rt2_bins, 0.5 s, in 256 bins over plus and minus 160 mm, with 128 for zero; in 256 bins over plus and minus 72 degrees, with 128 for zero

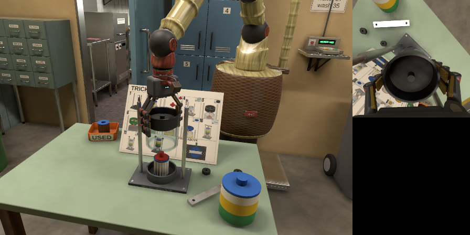R 589 -403 207, -1 0 -100, 60 -80 -1, 110. Camera 1337 -331 572, -92 -3 -40, -5 100 4

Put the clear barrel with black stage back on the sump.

0 128 128 65 128 128 128 62
